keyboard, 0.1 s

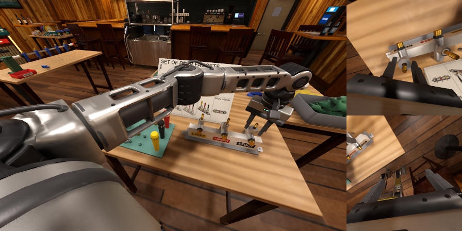R 423 146 35, 0 100 0, 82 0 -57, 110. L 315 340 300, 0 100 0, -69 0 73, 39. Base. Head 34 42. Camera 457, 0 67 74, 100 0 0

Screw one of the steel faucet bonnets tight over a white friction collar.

L> q12
